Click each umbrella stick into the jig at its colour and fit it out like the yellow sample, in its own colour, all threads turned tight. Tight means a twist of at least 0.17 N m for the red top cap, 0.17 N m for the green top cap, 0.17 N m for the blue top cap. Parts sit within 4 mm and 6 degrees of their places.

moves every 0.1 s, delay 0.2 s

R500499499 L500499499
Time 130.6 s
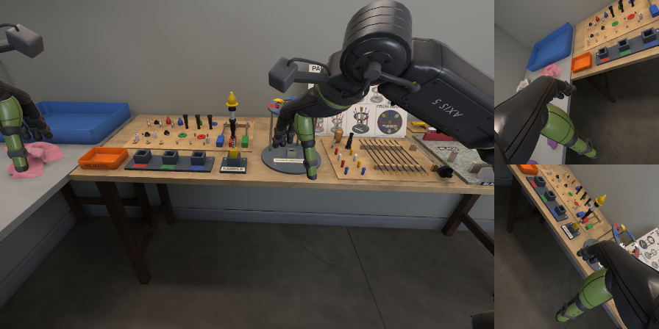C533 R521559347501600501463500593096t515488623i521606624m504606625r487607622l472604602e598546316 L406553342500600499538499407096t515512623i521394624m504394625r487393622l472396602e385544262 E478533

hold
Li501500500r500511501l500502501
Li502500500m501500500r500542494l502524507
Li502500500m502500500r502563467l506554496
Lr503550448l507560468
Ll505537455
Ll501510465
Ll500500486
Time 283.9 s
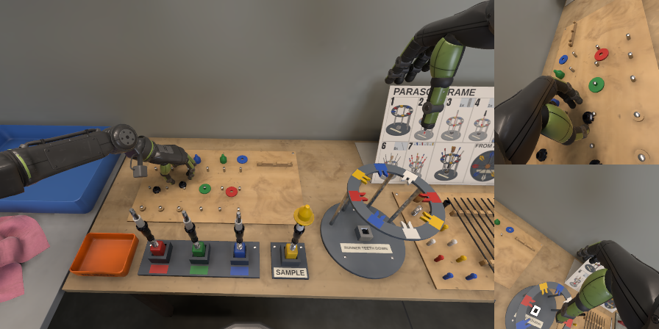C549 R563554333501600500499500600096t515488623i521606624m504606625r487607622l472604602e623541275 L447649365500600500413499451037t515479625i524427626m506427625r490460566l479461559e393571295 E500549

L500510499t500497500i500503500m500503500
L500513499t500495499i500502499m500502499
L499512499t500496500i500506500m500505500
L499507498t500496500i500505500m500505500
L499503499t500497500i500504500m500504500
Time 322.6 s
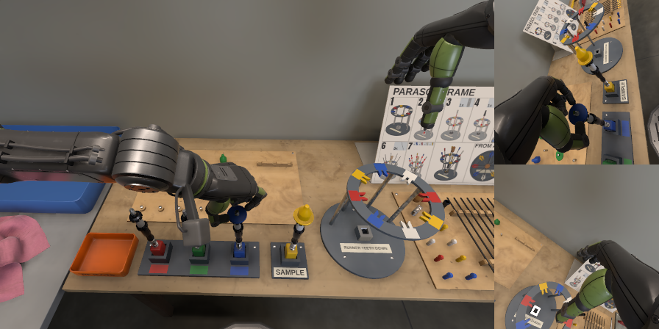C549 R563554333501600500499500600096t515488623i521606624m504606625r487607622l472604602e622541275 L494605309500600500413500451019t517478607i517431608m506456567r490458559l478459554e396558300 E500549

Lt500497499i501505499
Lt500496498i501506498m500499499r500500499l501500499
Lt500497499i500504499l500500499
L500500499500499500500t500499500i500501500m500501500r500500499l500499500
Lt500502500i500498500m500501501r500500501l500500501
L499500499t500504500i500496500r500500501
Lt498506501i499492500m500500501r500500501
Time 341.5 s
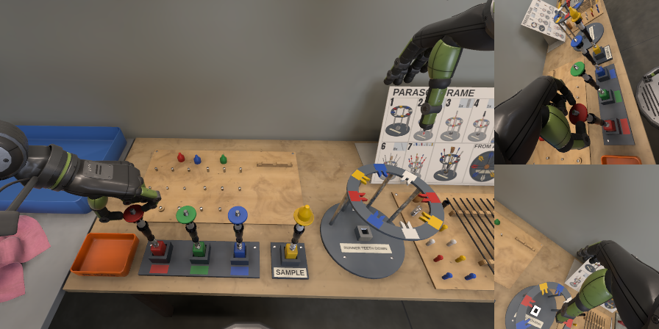C549 R563555333501600500499500600096t515488623i521606624m504606625r487607622l472604602e623541275 L445605309500600500406500467019t518478607i517431608m506456566r490458559l479459553e367557253 E500549

L500499499500499500500t499498499i500503499
Lt500499500i500501500
Lt500502500i500498500
Lt500504500i500496500
L501499498500501500500t499507500i499492499m500500501r500500501l500500501
Lt499504500m500501505r500502503l501502503
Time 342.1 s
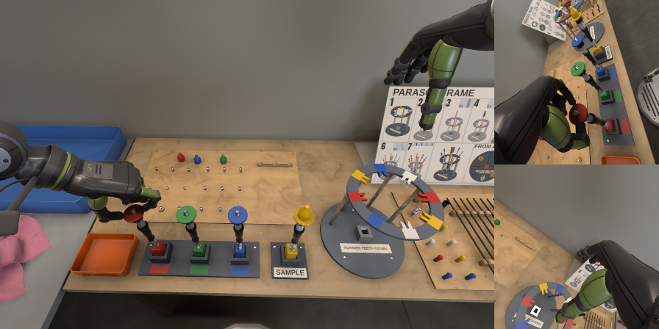C549 R563555333501600500499500600096t515488623i521606624m504606625r487607622l472604602e623541275 L445605309500600500406500466019t518478607i517431608m506456565r490458558l478459552e367557253 E500549

L500499499m500500506r500503504
Lt499500500m500500506r500502504l501502503
L500498499m500500504l500500502
L500488499m500500503r500500502l500500502
L500477499r500500502l500500502
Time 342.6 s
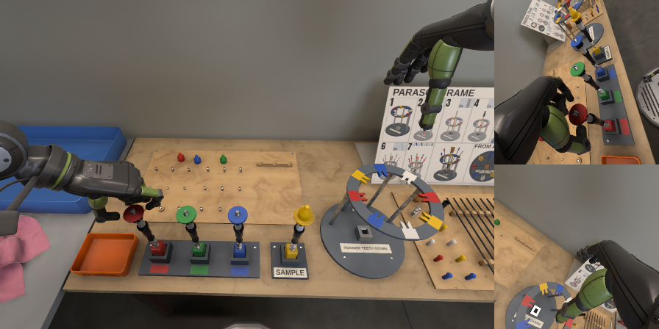C549 R563555333501600500499500600096t515488623i521606624m504606625r487607622l472604602e623541275 L445605309500600499406500467029t517484607i516423607m506456571r490461562l479461556e367557253 E500549

L501473499r500500502
L501477499l500500501
L500486499r500499501l500499501
Lr500499501
L500498499
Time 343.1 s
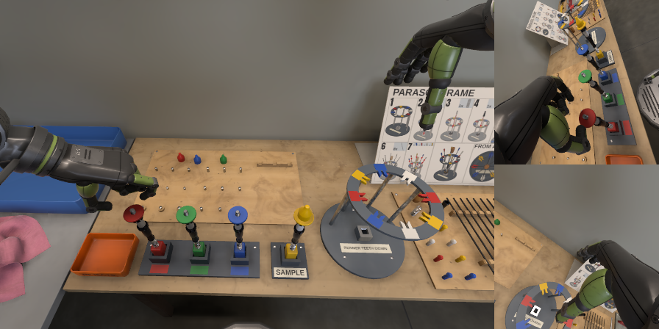C549 R563555333501600500499500600096t515488623i521606624m504606625r487607622l472604602e623541275 L445595309500600500406500467029t516483607i516423607m506456574r490461565l479462558e367556254 E500549

hold
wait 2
L501499499
hold
L501500499
hold
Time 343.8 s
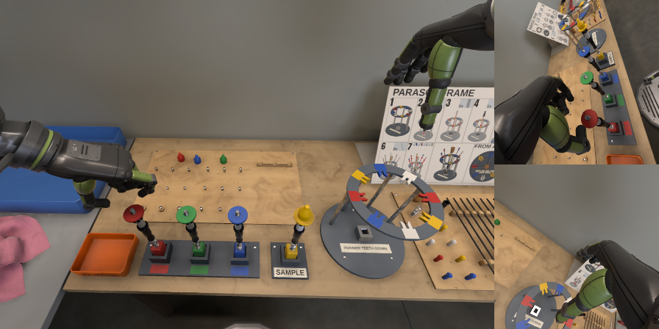C549 R563555333501600500499500600096t515488623i521606624m504606625r487607622l472604602e623541275 L445594309500600499406500467029t516483607i516423607m506456574r490460566l479461559e367555254 E500549

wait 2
Lt500500501i500499502m500500501
Lt501504508i500493510m499499512
Lt502514515i502483516m499488533
Lt500523514i504477513m499459546
Lt500523508i507482506m501445536
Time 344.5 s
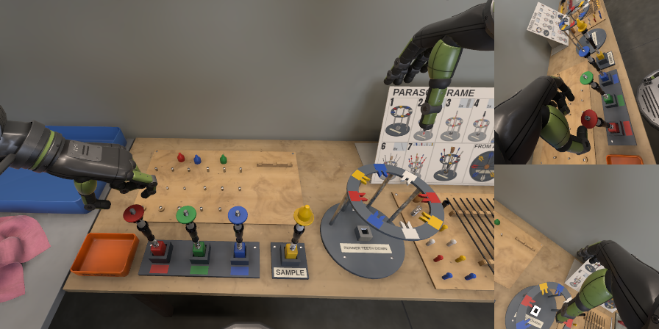C549 R563555333501600500499500600096t515488623i521606624m504606625r487607622l472604602e623541275 L445594309500600499406500467034t517486612i516417615m505457582r490460566l479461559e367555254 E500549

Lt498514502
Lt498506499i504497500m501473502
hold
hold
L501502507t499496501i500503501m500502500
